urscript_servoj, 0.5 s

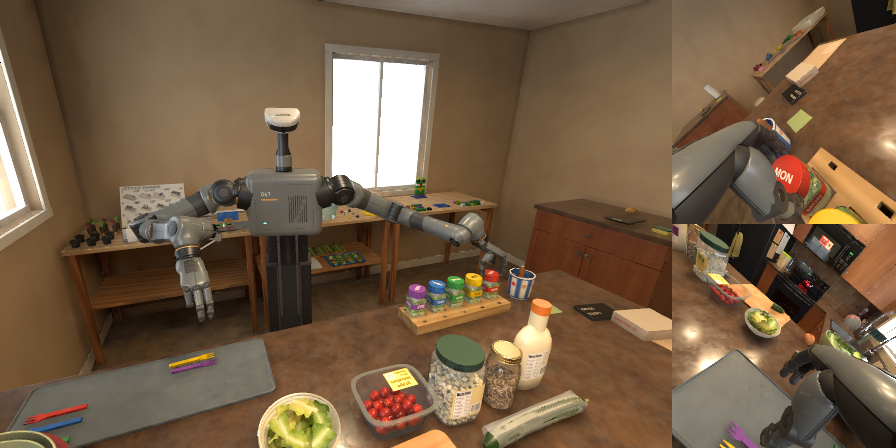R joints 17 68 -20 133 53 -70 34, 520 -216 204, 1 1 -100, 94 35 1, 70, tips 17 3 124, 27 90 125, 6 90 125, -13 40 67. L joints -29 59 32 91 31 -77 70, 285 781 132, 1 0 -100, -1 -100 0, 50, tips 18 -12 124, 26 -78 125, 6 -78 125, -13 -40 59. Torso joints 782. Base. Camera 1322 38 701, -94 12 -32, 13 99 1
servoj([0.2981, 1.1891, -0.3482, 2.3174, 0.9299, -1.2181, 0.5924]) # right
rq_move(69) # right
set_thumb([0.017, 0.003, 0.124]) # right
set_index([0.027, 0.090, 0.125]) # right
set_middle([0.006, 0.090, 0.125]) # right
set_ring([-0.013, 0.040, 0.067]) # right
servoj([-0.5079, 1.0309, 0.5549, 1.5959, 0.5359, -1.3515, 1.2303]) # left
rq_move(123) # left
set_thumb([0.018, -0.012, 0.124]) # left
set_index([0.026, -0.078, 0.125]) # left
set_middle([0.006, -0.078, 0.125]) # left
set_ring([-0.013, -0.040, 0.059]) # left
set_torso([0.782])
set_base([0.000, 0.000, 0.0000])

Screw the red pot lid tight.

servoj([0.3001, 1.1890, -0.3486, 2.3178, 0.9297, -1.2199, 0.5934]) # right
rq_move(68) # right
set_index([0.028, 0.089, 0.125]) # right
set_middle([0.006, 0.091, 0.125]) # right
servoj([-0.6923, 1.0670, 0.7538, 1.5012, 1.2693, -0.9491, -0.0377]) # left
rq_move(163) # left
set_thumb([0.019, -0.035, 0.120]) # left
set_index([0.025, -0.067, 0.123]) # left
set_middle([0.006, -0.068, 0.122]) # left
set_ring([-0.013, -0.043, 0.056]) # left
set_base([0.000, 0.000, 0.0002])
